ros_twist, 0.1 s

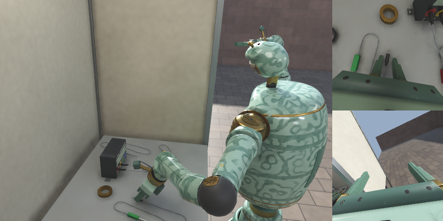R 395 -443 488, 86 51 -7, 49 -85 -16, 110. L 368 440 25, 51 11 -85, 20 -98 -1, 25. Base. Camera -154 1031 735, 52 -75 -41, -81 -58 3

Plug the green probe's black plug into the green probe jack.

right_twist: {linear: {x: 0.000, y: 0.000, z: 0.000}, angular: {x: 0.00, y: 0.00, z: 0.00}}
right_gripper: {position: 0.110}
left_twist: {linear: {x: 0.012, y: 0.001, z: -0.023}, angular: {x: 0.00, y: 0.00, z: 0.00}}
left_gripper: {position: 0.025}
cmd_vel: {linear: {x: 0.000, y: 0.000}, angular: {z: 0.00}}
